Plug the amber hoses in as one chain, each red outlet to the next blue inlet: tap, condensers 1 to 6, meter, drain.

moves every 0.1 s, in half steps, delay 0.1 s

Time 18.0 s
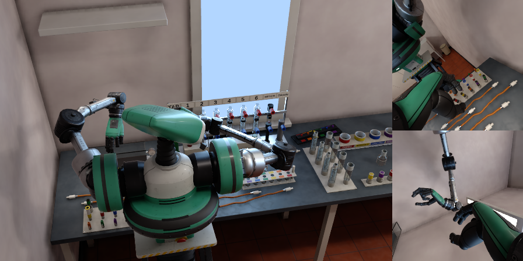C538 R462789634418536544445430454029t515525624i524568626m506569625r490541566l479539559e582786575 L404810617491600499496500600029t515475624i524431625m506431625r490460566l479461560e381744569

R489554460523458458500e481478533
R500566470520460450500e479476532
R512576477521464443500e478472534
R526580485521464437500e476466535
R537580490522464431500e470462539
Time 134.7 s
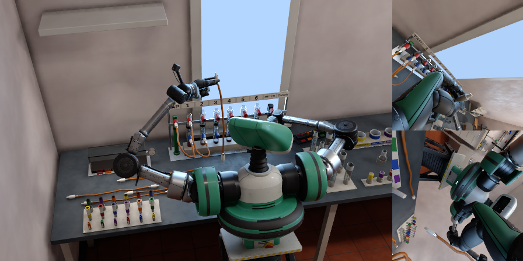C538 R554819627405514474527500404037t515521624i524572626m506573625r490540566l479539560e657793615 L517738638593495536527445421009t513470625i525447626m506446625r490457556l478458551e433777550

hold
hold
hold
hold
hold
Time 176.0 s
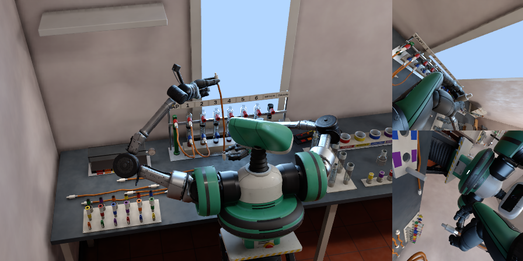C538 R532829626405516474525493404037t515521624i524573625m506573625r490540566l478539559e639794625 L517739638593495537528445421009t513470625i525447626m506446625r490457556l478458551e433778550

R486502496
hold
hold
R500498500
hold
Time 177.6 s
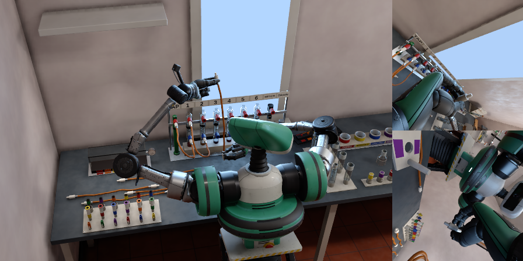C538 R530830626405514474525493404013t515531625i524559626m506559626r490540566l478539559e638795626 L517738638593495537528445421009t513470625i525447626m506446625r490457556l478458551e433778550

Rt501512496i499495498m499495497r500500498l501501499
Rt502521492i498492496m499492495r500500497l501500497
Rt502522492i498490496m499491495r500500497l501500497
Ri498489496m500490495r500500497l501500497
R501500498r500500497 L499500497
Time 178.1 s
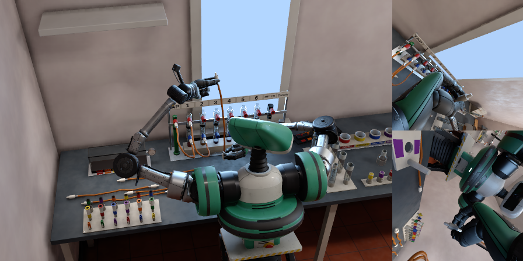C538 R530830626405514474525493404009t515534624i524558625m506558625r490540562l479539556e638795626 L517739638593495537528445421009t513470625i525447626m506446625r490457556l478458551e433778550

R504506495507498499500m500491496r500500497l500500498 L498506490496496500500
R509514491514494498500r500500497l500500498 L497514481491492500500
R515520485523490497500 L497524468486486502500
R518526479530486496500r500501497l500501498 L494532460481482503500
R519530478534484493500 L493534457479480504500
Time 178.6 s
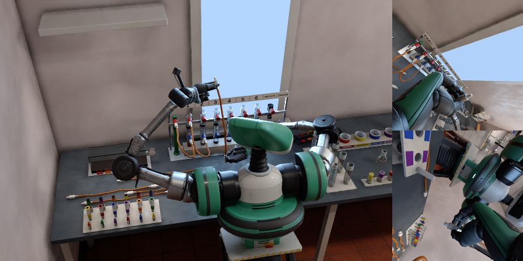C538 R533834623407521471531507405009t515533624i524558625m506558625r490540558l479540553e639793625 L516744632589500545536438430009t513470625i525447626m506446625r490457556l478458551e432779546

R520530480534484491500e499470497 L493538462476480505500
R517526486534486491500r500501499l500501499e500464496 L492538464475480507500
R516524488534486493500 L492540468474482508500
R513520490536486494500 L495542472474484508500
R513518495536486492500r499501499l500501499 L495546476474484510500e504484500
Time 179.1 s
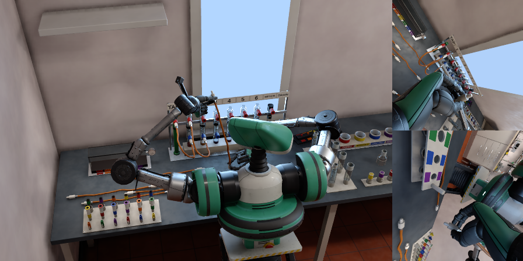C538 R537842619413537468544532416009t515533624i524558625m506558625r490542557l478541551e639785624 L513755624580516558550428452009t513470625i525447626m506446625r490457556l478458551e432778544

R510516498534486491500 L495548481473484512500e505482504
R508514501534486491500 L495548487471486511500e505482509
R506514507534486491500 L494552493471486511500
R504512511534486491500 L494552499472488514500
R502510516534486491500 L496556505471490516500
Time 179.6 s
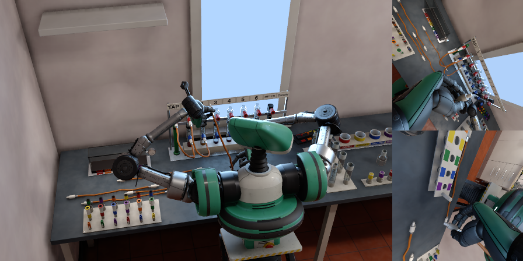C538 R539847620420553471557552436009t515533624i524558625m506558625r489542556l478542551e636777623 L511770621569539561562425478009t513470625i525447626m506446625r490457556l478458551e434773547

R499508522536486492500 L496556509469490515500
R497506527536486492500 L495558515469490515500
R495504531534486493500e472466494 L495560522470494518500
R493502536534486493500e468464493 L497562527470496518500
R489500541534486493500 L498564534470496518500e524480550
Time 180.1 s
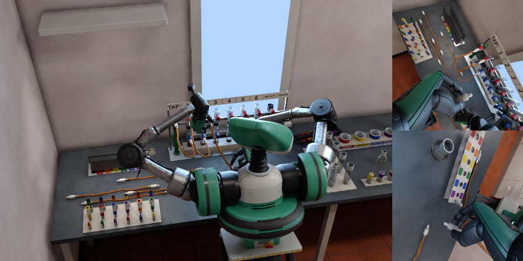C538 R539849627428566480568563463009t515534624i524558625m506558625r489542556l478542551e629768622 L510786625557564551574432502009t513470625i525447626m506446625r490457556l478458551e438769557

R484500546536486494500 L499568541470498519500e528482556
R482498551536486494500 L500570546470502519500e533486563
R479498557536484494500 L502574551470504519500e539492570
R475494561534484493500 L503574558471506520500
R472494564534484493500 L505578563470508519500
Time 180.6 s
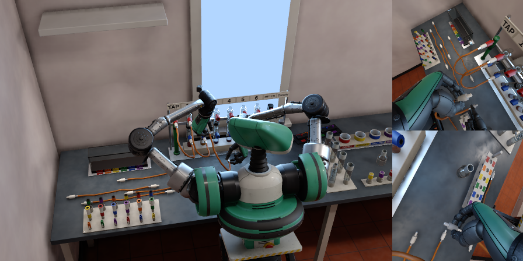C538 R534849642434575493575566494009t515534624i524558625m506558625r489542556l478542551e619762621 L510806638545585529585449517009t513470625i525447626m506446625r490457556l478458551e448766574

R470494568531486494500 L505574568472510518500
R472494569522488494500 L502558571476508514500
R477496566511492494500e472526514 L498538574481506509500
R482498566502496496500e482542521 L491518575488502503500
R487500560496500500500e488550523 L489504569492500499500
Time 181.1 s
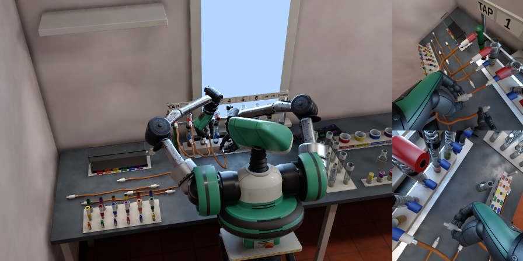C538 R528848660438579499578561511009t515534624i524557625m506558625r489542556l478542550e609767624 L509820656536593507590463521009t513470625i525447626m506446625r490457556l478458551e463769592

R491500544494500499500e487544519 L490498552496500498500
R497500527 L494498534498500499500
R499498513
hold
hold
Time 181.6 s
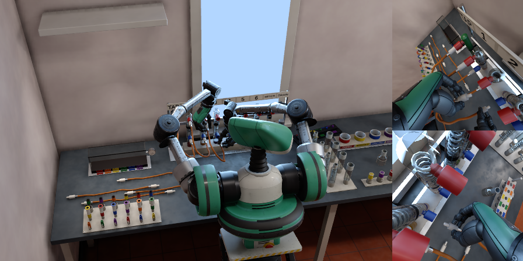C538 R526848667439579496578561510009t515534624i524557625m506558625r489542556l478542550e607773626 L508820664537593504590463522009t513470625i525447626m506446625r490457556l478458551e468771596

L500498500
R499500502497500501500t504521493r500501500 L499498502
R498498505497502501500 L497500507500496500500
R496498514496504500500 L494500513498492499500
R495498522495506498500 L494500519496486500500
